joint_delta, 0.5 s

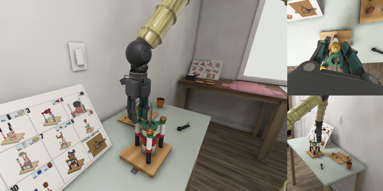R joints 121 20 23 95 -49 -41 90, 790 -212 168, 0 0 -100, -80 -60 0, 36. Torso joints 751. Base. Camera 769 244 423, 0 -94 -35, -100 -1 3

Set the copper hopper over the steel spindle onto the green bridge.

R513513504509496487499499 T501 B500500500
